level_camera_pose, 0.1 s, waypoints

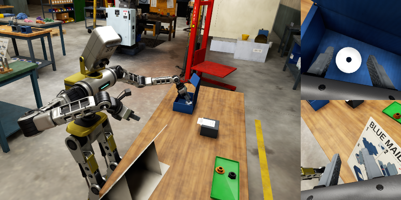R -53 551 871, 57 64 51, 67 0 -74, 40. L 360 836 1618, 60 79 -12, -20 0 -98, 64. Base. Camera 887, 2 47 88, 100 -4 0
R487638468557564551567500426040 L590709655560579488480500402064 B500500500

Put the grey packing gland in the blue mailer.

R487638468558564551566500425040 L588703654560579488480500402064 B500500501
